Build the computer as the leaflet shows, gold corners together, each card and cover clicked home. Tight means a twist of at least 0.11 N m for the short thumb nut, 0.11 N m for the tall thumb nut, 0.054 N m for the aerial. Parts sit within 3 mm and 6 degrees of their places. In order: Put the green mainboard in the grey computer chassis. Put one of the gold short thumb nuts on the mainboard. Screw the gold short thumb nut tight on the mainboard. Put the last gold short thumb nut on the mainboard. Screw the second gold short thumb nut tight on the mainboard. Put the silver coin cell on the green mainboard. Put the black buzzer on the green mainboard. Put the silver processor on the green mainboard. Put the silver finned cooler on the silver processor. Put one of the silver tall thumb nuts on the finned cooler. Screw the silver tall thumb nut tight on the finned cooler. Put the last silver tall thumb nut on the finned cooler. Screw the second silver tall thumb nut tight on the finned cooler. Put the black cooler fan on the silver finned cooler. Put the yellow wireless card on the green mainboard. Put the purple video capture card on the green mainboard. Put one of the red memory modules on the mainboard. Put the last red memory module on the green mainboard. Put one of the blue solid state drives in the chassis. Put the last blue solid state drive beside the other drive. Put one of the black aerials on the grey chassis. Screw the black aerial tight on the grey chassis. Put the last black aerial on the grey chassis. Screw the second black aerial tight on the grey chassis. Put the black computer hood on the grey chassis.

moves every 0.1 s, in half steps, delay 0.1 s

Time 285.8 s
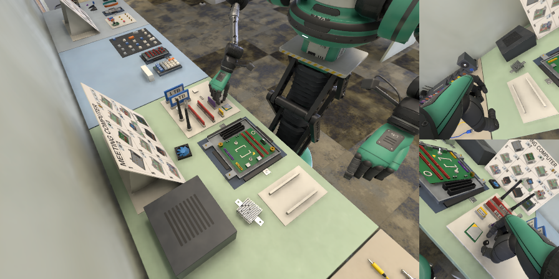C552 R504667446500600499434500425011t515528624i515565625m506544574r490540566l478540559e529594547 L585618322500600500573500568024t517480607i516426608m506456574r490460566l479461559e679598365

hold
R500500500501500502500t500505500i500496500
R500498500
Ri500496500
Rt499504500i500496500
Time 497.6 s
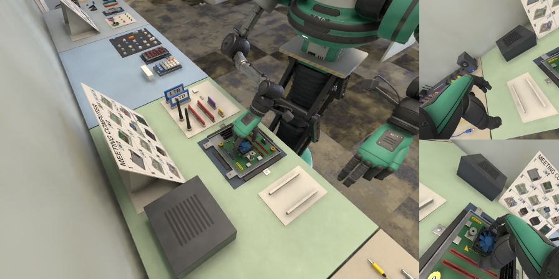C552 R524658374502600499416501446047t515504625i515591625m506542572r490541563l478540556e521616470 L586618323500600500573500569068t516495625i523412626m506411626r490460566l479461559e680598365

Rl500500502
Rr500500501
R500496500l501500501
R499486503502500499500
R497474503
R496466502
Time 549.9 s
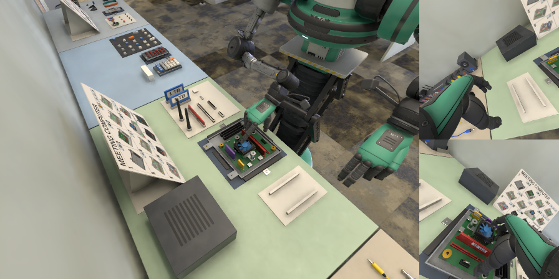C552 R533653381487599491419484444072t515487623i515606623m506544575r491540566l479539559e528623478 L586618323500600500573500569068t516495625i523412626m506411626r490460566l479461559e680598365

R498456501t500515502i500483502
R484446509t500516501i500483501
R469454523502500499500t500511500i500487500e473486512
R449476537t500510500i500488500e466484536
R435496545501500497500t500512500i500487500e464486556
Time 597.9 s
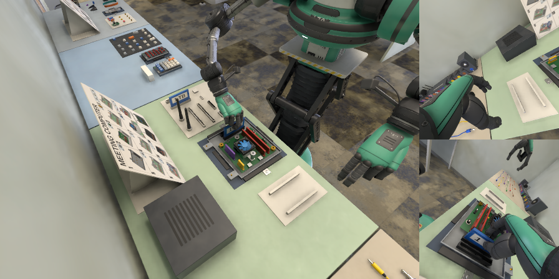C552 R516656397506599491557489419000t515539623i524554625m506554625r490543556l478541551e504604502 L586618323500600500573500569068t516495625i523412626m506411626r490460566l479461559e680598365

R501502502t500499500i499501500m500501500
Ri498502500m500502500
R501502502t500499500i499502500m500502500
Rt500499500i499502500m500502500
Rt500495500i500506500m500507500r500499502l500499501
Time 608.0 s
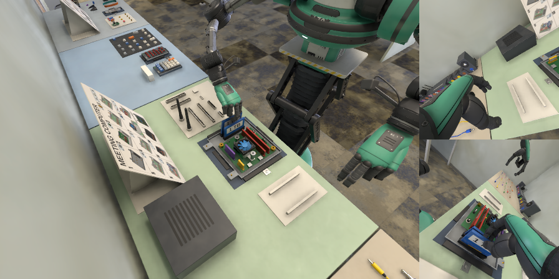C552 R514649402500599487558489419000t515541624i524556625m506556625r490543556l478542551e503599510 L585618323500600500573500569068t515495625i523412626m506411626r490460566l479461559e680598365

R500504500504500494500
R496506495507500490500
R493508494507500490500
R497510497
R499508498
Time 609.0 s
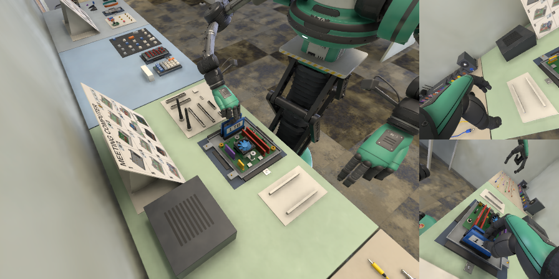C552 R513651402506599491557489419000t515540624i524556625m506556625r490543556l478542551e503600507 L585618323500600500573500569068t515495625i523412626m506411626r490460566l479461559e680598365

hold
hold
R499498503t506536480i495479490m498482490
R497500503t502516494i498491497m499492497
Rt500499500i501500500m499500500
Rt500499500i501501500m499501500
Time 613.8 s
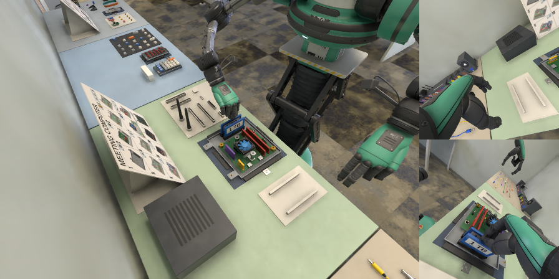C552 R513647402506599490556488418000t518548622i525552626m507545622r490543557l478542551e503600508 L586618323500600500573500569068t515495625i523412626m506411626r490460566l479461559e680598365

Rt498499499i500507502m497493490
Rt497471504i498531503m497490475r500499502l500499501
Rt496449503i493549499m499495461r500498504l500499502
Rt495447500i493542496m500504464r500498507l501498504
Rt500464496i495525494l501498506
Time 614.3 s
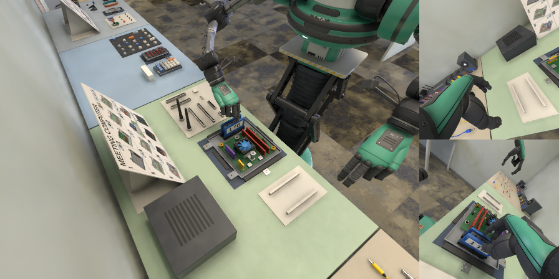C552 R513647402506599490556488418020t514524626i523581629m503536596r490541559l478541553e503600508 L586618323500600500573500569068t516495625i523412626m506411626r490460566l479461559e680598365

Rt502482496i496510497m501503495r500500504l500499505
Rt502493498m501502498r500500502
Rm501501498
hold
Rt500501500i499499500
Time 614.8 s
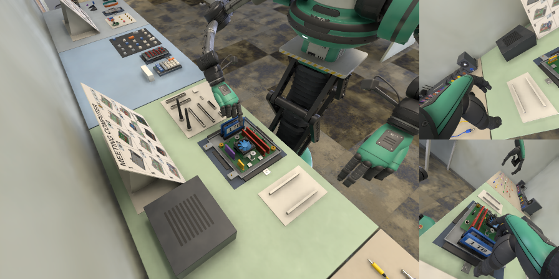C552 R513647402506599490556488418073t515487622i516607623m506544575r490540566l478539559e503600508 L586618323500600500573500569068t516495625i523412626m506411626r490460566l479461559e680598365

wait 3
Rt500500501
hold
R494496501502504499500t501512502i500489502
R478488501502518499500t501517502i500483502
R464482503500530500500i500483501
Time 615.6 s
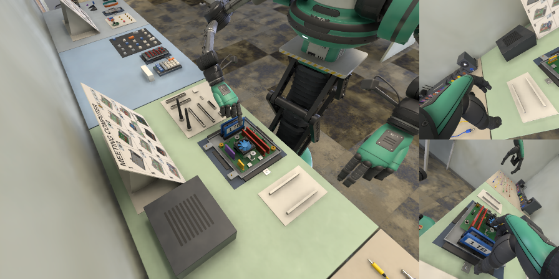C552 R512647402506599491554489416062t515495624i515599625m506544575r490540566l478539559e502599508 L586618323500600500573500569068t515495625i523412626m506411626r490460566l479461559e680598365

R459480506500536500500t500510500i500488500
R458478504500538500500t499510499i500488500
R455478503502538499500t500511499i500487500
R458478504502538499500t500511500i500488500
R456478505501538502500t500510500i500488500
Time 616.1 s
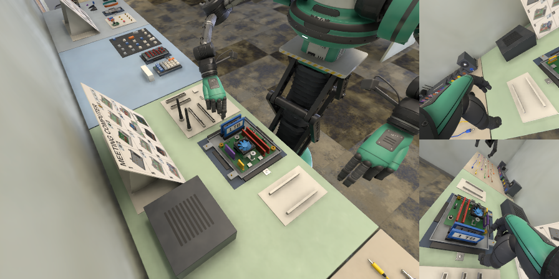C552 R501642403504599490524489403031t515514624i515576625m506544574r490540566l478539559e502596513 L586618323500600500573500569068t516495625i523412626m506411626r490460566l479461559e680598365

R458478504501538502500t500509500i500495500
R457478502500538500500t500509500i500495500
R455478503502538499500t500504499i500493498m500500499
R455478503503538501500t500499500i500499500m501500500
R455478503501538502500t500502500i499500500
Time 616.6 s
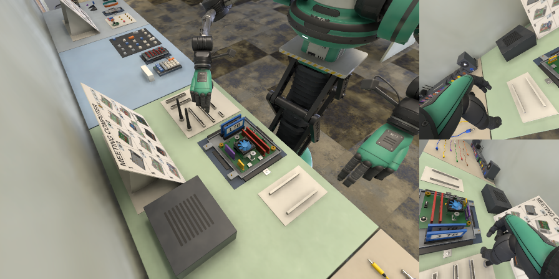C552 R489636404500600490489490401014t515525624i516565625m506544574r490540566l478539559e501593516 L586618323500600500573500569068t515495625i523412626m506411626r490460566l479461559e680598365

R458478504500538500500t501512498i501490498m500500499r500500499l501500499
R458478504502538499500t500500501i499500500m499500500r500500501l501500500
R457478502503538501500t500503500i500497500r499500500
R455478503501538502500t499496501i499506501m500500501r500500501l500500501
R458480504501538502500
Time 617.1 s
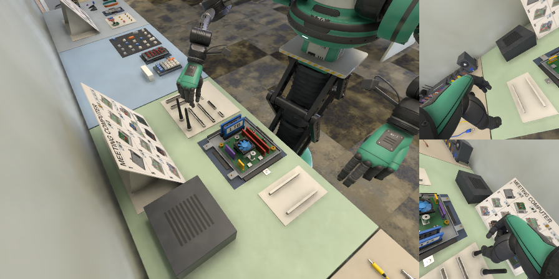C552 R478630405497600492456491410009t515529624i515563625m506544574r490540566l479539559e501593515 L586618323500600500573500569068t516495625i523412626m506411626r490460566l479461559e680598365

R461486502500536500500
R466496502502530499500
R475512503503522501500
R486528502501512502500e502504495
R494532501
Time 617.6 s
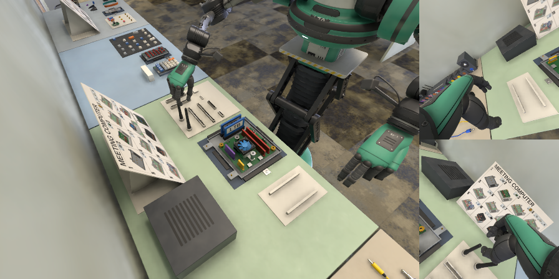C552 R469630406495600494434492425012t515527624i515566625m506544574r490540566l479539560e501595511 L586618323500600500573500569068t516495625i523412626m506411626r490460566l479461559e680598365

R498518501
hold
hold
hold
R500500500
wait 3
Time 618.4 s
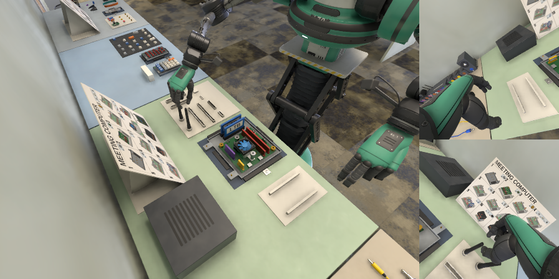C552 R469633406495600494434492425012t515527624i515566625m506544574r490540566l479539560e501595511 L586618323500600500573500569068t516495625i523412626m506411626r490460566l479461559e680598365

R502512499502500499500
R501526497
R501530497
R500526500
R501524502
R501522502
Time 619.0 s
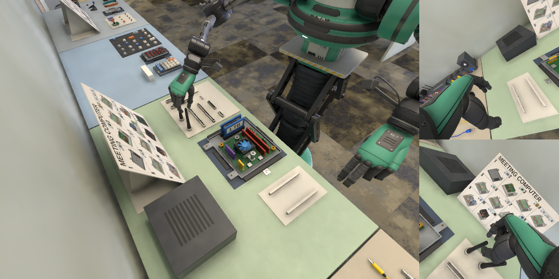C552 R469639405495600494434493425012t515527624i515566625m506544574r490540566l479539560e502597511 L586618323500600500573500569068t515495625i523412626m506411626r490460566l479461559e680598365

R500514500
R500504500
hold
hold
Rt500504500i500499500
Rt500506500i500496500
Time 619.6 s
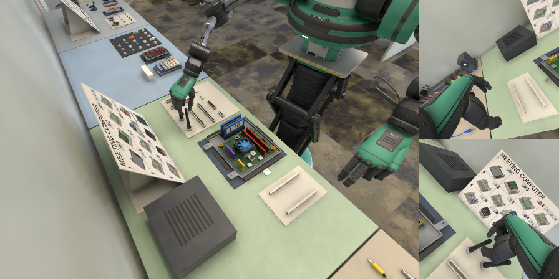C552 R469642406495600494434493425012t515527624i515566625m506544574r490540566l479539560e503598511 L586618323500600500573500569068t516495625i523412626m506411626r490460566l479461559e680598365

hold
Rt500505500i500496500
Rt500504500i501496500
Rt500504500i501496500
Rt500505500i501496500
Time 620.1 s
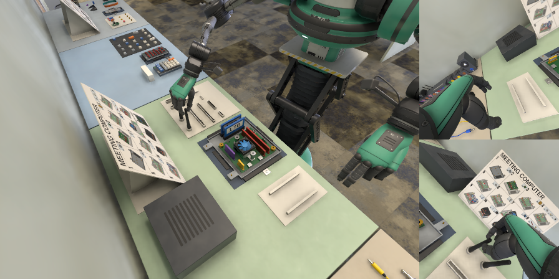C552 R469642406495600494434493425003t515535625i516561625m506544574r490540566l479539560e503598511 L586618323500600500573500569068t516495625i523412626m506411626r490460566l479461559e680598365

Rt500505500i500496500
Rt500503499i500497499r500500499
Rt501506497i501493497m500500497r500500497l500500498
Rt501509496i501491496
Rm500500497r500500497l501500497
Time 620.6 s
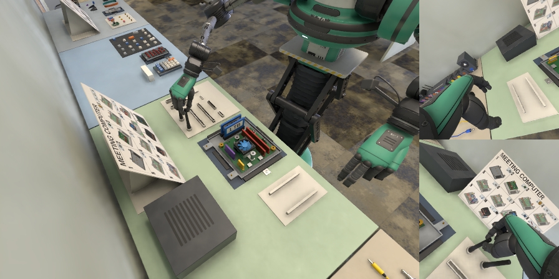C552 R469642406495600494434493425000t515537625i516559625m506544574r490540565l479539559e503598511 L586618323500600500573500569068t515495625i523412626m506411626r490460566l479461559e680598365

Rt501510497i501492498m500500497r500500497
Rm500500497l501501497
Rm500500497r500500497
R500498500i502491497m500500497r500500497l500500498
R500488500m500500497l500500498
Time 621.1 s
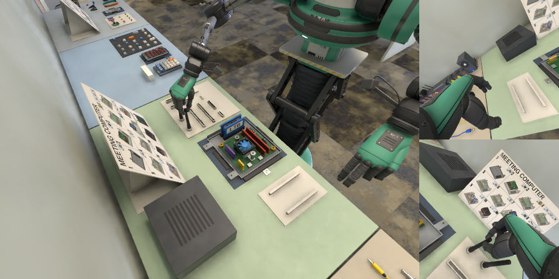C552 R469642406495600494434493425000t515538624i516558625m506544569r491540561l479540555e503598511 L586618323500600500573500569068t516495625i523412626m506411626r490460566l479461559e680598365

R500476500m500500497r500501497l500500498
R499464498
R504456494m500500497r499501498l500501498
R522460470502498499500
R541468441502496499500
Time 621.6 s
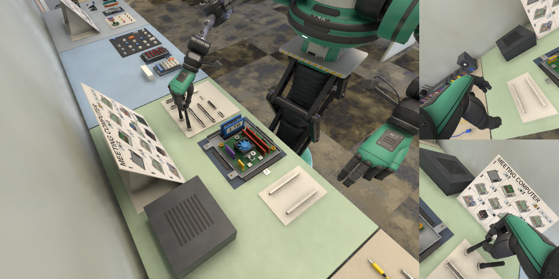C552 R469635405495600494434492425000t515538624i517558625m506544565r490541557l479540552e501596510 L586618323500600500573500569068t516495625i523412626m506411626r490460566l479461559e680598365

R556478420500496500500m500501499r500502499l500501499
R563486412500496500500
R565490411500494500500
R565490411500494500500e508510413
R563490412499494498500
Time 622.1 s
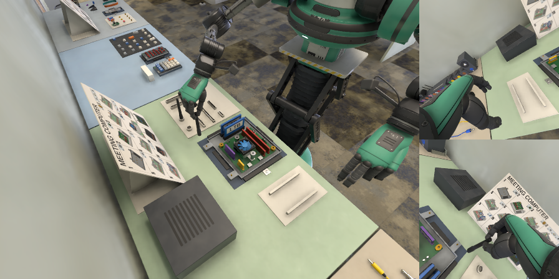C552 R483630386496600495437494423000t515538624i517558625m506545563r490543556l478542551e502602491 L586618323500600500573500569068t516495625i523412626m506411626r490460566l479461559e680598365

R563490412499494498500
R563490412498494501500
R565490411498494501500
R564490414500494500500
R559494418500494500500
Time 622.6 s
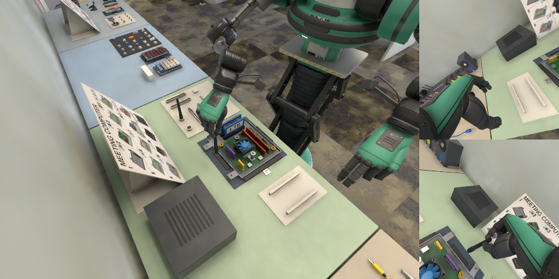C552 R499627362497600495441494419000t515538624i517558625m506545563r490543556l478542551e507602467 L585618323500600500573500569068t516495625i523412626m506411626r490460566l479461559e680598365

R546506437
R533518456498496501500
R516530477e511502486
R507534490
R500524500
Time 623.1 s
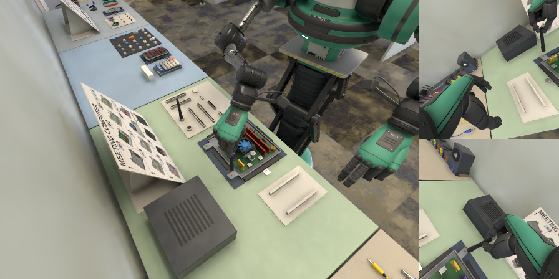C552 R510630347497600495445494417000t515538624i517558625m506545563r490543556l478542551e514601454 L586618323500600500573500569068t516495625i523412626m506411626r490460566l479461559e680598365

hold
hold
hold
hold
R500502500
R501506502497500499500
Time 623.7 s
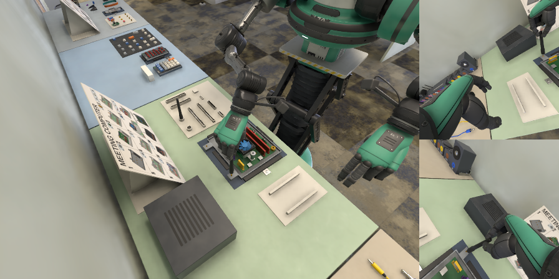C552 R510634347497600495445494417000t515538624i517558625m506545563r490543556l478542551e515602454 L586618323500600500573500569068t515495625i523412626m506411626r490460566l479461559e680598365

R502510504
R502510504496500500500
R502510504
R501510502
R501510502498500501500
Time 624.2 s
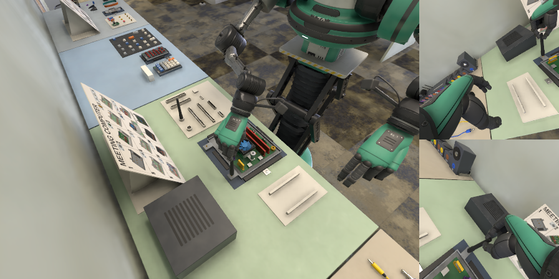C552 R510636348497600492445492417000t515538624i517558625m506545563r490543556l478542551e515603456 L586618323500600500573500569068t515495625i523412626m506411626r490460566l479461559e680598365

R500510500t502509497
R500512500
R500510500
R503510501
R500510500
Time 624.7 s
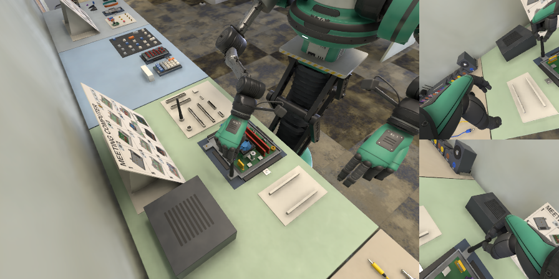C552 R511639348497600491445491417000t516537624i517558625m506545563r490543556l478542551e515605457 L586618323500600500573500569068t515495625i523412626m506411626r490460566l479461559e680598365

R500500500
R498498501
hold
hold
hold
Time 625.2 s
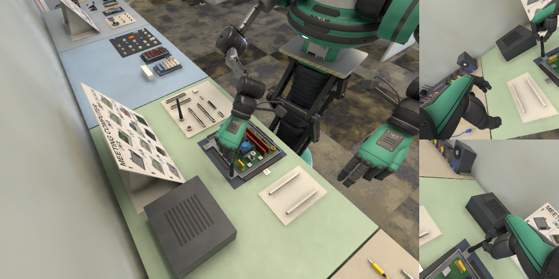C552 R511639348497600491445491417000t516537624i517558625m506545563r490543556l478542551e515605457 L586618323500600500573500569068t515495625i523412626m506411626r490460566l479461559e680598365

hold
Rt501511497i501490497
Rt500502499i500499499m500500502r500500501l500500501
R498500501t500495500i500505500r500499502l500499502
Rt498496500i502504500m500500503r500499503
Rt494498500i506502500l501499502
Rt491502500i509498500m500500502r500500502
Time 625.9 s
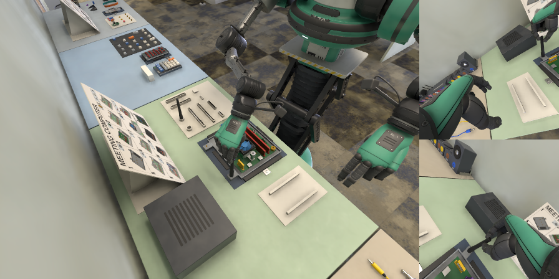C552 R510639348496600491445491417004t516534624i517561625m506545565r490542558l478541552e515605457 L586618323500600500573500569068t515495625i523412626m506411626r490460566l479461559e680598365

Rt491505500i509496500m500500502l501500502
Rt495506500i504495500r500500501
Rt502508499i499492499r500500501
Rt507510498i495489497m500500501
Rt509510498i495489497r500500501
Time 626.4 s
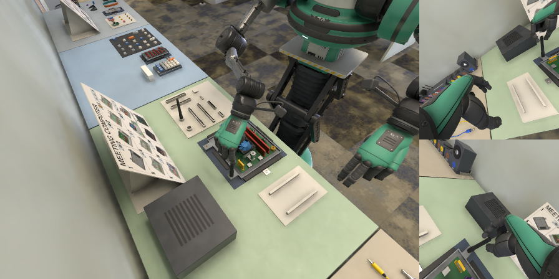C552 R510639348496600491445491417000t506540624i527556625m506545567r490542560l479541555e515605457 L586618323500600500573500569068t515495625i523412626m506411626r490460566l479461559e680598365

Rt509506499i496494498
Rm500500501l500500501
Rt510507498i497493497
Ri497493496
Rt510508497i496492496
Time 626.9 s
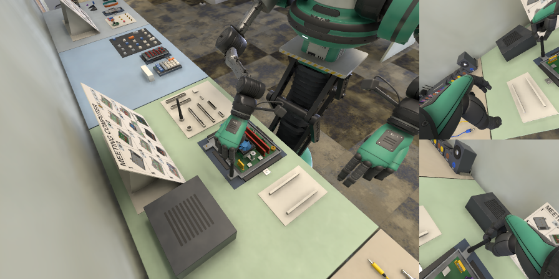C552 R511639348496600491445491417000t509540624i523555625m506545569r490542561l479541556e515605457 L586618323500600500573500569068t515495625i523412626m506411626r490460566l479461559e680598365

Rt510509496
Ri497490496r500500501
Rt509511496
hold
Rt503499500i499502500
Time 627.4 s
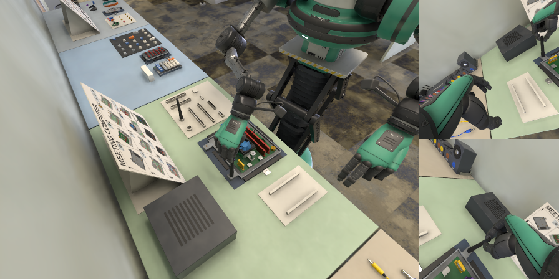C552 R510639348496600491445491417000t514537624i517557625m506545569r490542562l479541556e515605457 L585618323500600500573500569068t516495625i523412626m506411626r490460566l479461559e680598365

Rt503496500i499505500
Rt502496500i500505500
Rt497498500i504503500
Rt491501500i509500500
Rt488504500i510496500
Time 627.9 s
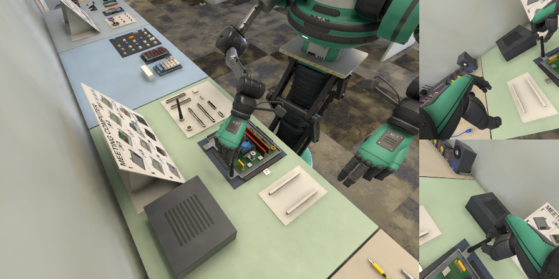C552 R511639348496600491445491417005t517533624i517562625m506545569r490542562l479541556e515605457 L586618323500600500573500569068t516495625i523412626m506411626r490460566l479461559e680598365

Rt491506500i507494500
Rt498507499i501493499
Rt506510499i497491498
Rt509511498i495489497
Rt509506499i496493498
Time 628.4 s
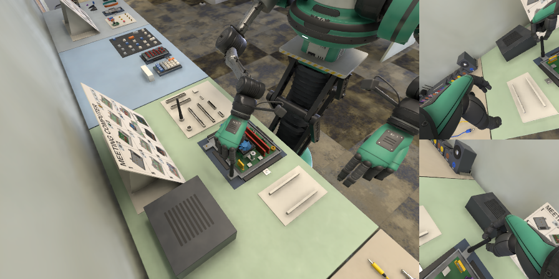C552 R511639348496600491445491417000t507541624i525554624m506545569r490542562l479541556e515605457 L586618323500600500573500569068t515495625i523412626m506411626r490460566l479461559e680598365

Rt509506499
Rt509506498
Rt510507497i497493496
Rt510508496
Rt510509496i496492496
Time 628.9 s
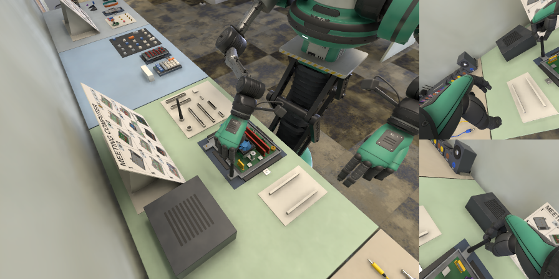C552 R510639348496600491445491417000t509540624i522555625m506545569r490542562l479541556e515605457 L586618323500600500573500569068t515495625i523412626m506411626r490460566l479461559e680598365

hold
Rt508511497
Rt507512496
Rt504500500i498501500
Rt505496500i498504500
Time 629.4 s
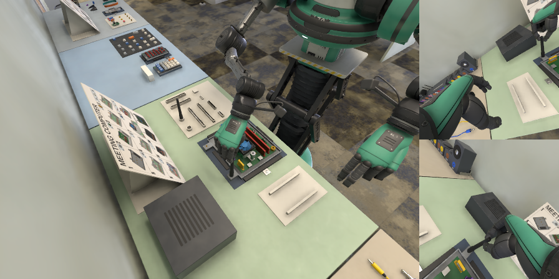C552 R510639348496600491445491417000t514537624i518557625m506545569r490542562l479541556e515605457 L585618323500600500573500569068t516495625i523412626m506411626r490460566l479461559e680598365

Rt504496500i498505500
Rt499497500i501504500
Rt492500500i506501500
Rt488503500i510497500
Rt489505500i510495500
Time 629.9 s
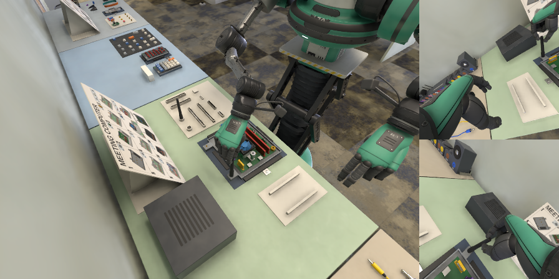C552 R511639348496600491445491417006t515533624i518562625m506545569r490542562l479541556e515605457 L586618323500600500573500569068t516495625i523412626m506411626r490460566l479461559e680598365

Rt496507500i505494500
Rt504509499i499492499
Rt509511498i495489497
Rt510507499
Ri496494498
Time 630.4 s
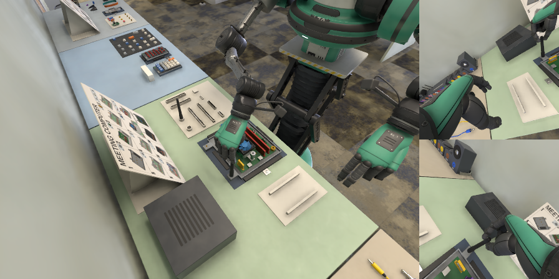C552 R510639348496600491445491417000t508541624i525554625m506545569r490542562l479541556e515605457 L586618323500600500573500569068t515495625i523412626m506411626r490460566l479461559e680598365

Rt509506498
Ri496493497
Rt509508497
Rt510509496i497491496
Ri497491496
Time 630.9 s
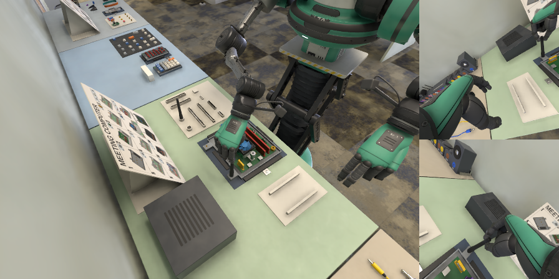C552 R511639348496600491445491417000t510539624i521556625m506545569r490542562l479541556e515605457 L586618323500600500573500569068t515495625i523412626m506411626r490460566l479461559e680598365

Rt509511496
hold
Rt504500500i498501500
Rt503498500i498503500
Rt503496500i498505500
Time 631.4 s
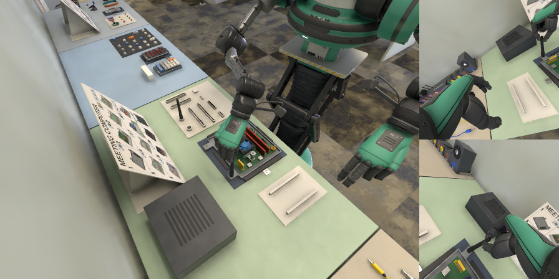C552 R510639348496600491445491417000t515537624i517558625m506545569r490542562l479541556e515605457 L585618323500600500573500569068t515495625i523412626m506411626r490460566l479461559e680598365

Rt501497500i500504500
Rt495498500i505502500
Rt490502500i509498500
Rt489505500i511495500
Rt493506499i507494499
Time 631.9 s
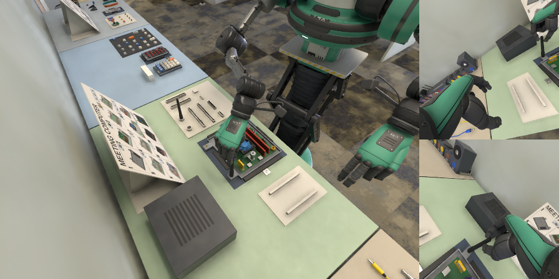C552 R511639348496600491445491417005t512533625i521562625m506545569r490542562l479541556e515605457 L586618323500600500573500569068t515495625i523412626m506411626r490460566l479461559e680598365

R500500500t500508499i501493499
Rt507510498i496490497
Rt509511498i494489497
Rt509506499i496494498
Rt509506499
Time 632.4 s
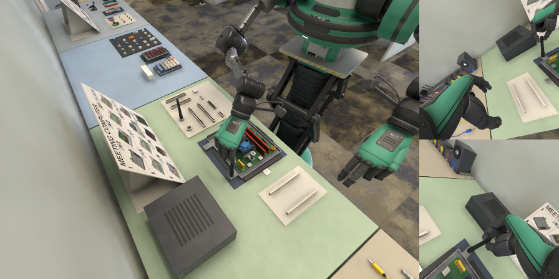C552 R511639348496600491445491417000t508541624i525554625m506545569r490542562l479541556e515605457 L586618323500600500573500569068t515495625i523412626m506411626r490460566l479461559e680598365

Ri497494497
Rt510507498i497493497
Rt510508497i496492497
Rt510509496
Rt510510496i497491496
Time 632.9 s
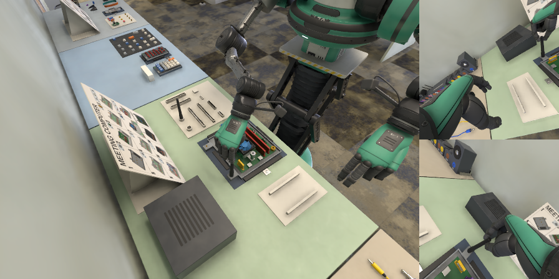C552 R511639348496600491445491417000t510539624i521556625m506545569r490542562l479541556e515605457 L586618323500600500573500569068t516495625i523412626m506411626r490460566l479461559e680598365

Ri498490496
hold
Rt504499500i499502500
Rt503496500i499505500
hold
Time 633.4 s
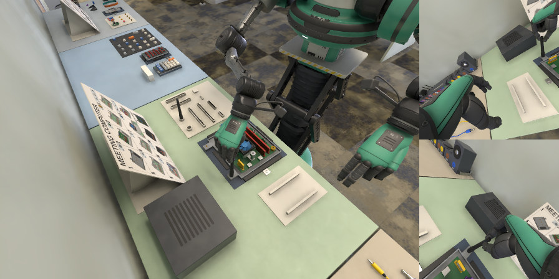C552 R510639348496600491445491417000t515537625i516558625m506545569r490542562l479541556e515605457 L585618323500600500573500569068t515495625i523412626m506411626r490460566l479461559e680598365

Rt498497500i503503500
Rt492500500i508500500
Rt488504500i510497500
Rt490506500i509495500
Rt497507499i503494499
